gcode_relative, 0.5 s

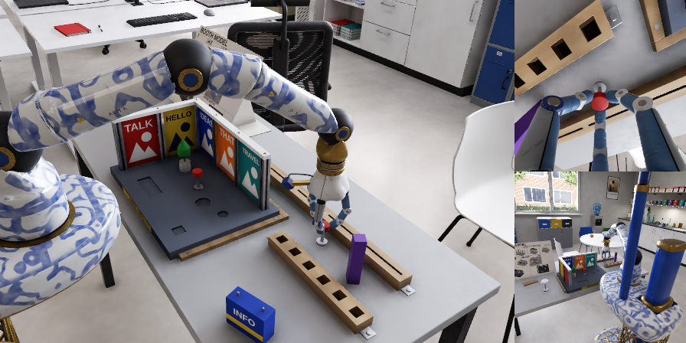R 633 -199 59, 0 -1 -100, 86 51 0, 22, tips 0 -20 146, 15 9 146, -16 9 146. Base. Camera 42 -822 735, 46 71 -54, 85 -53 2

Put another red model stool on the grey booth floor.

G91 G1 X0.1 Y0.0 Z4.8 A0.0 B0.0 C0.0 S7.1
M100 (thumb) 0.0 -3.1 1.8
M100 (index) 4.7 2.2 3.3
M100 (middle) -5.1 2.4 2.2
